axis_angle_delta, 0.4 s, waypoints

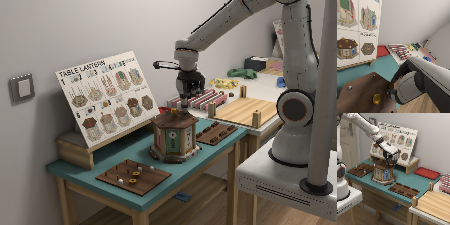R 544 -66 169, 0 0 -100, 51 -86 0, 10, tips 21 45 177, 22 89 178, 9 63 99, -14 58 89, -30 57 80. Base. Camera -338 1160 720, 58 -73 -35, -79 -61 -3

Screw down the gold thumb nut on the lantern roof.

position: 0.1 0.0 0.0; gripper: 0.5; thumb: -1.7 0.5 -0.1; index: 1.6 -0.4 -0.1; middle: 0.0 0.0 -0.1; little: 0.0 0.0 0.0
base: 0.0 0.0 0.0
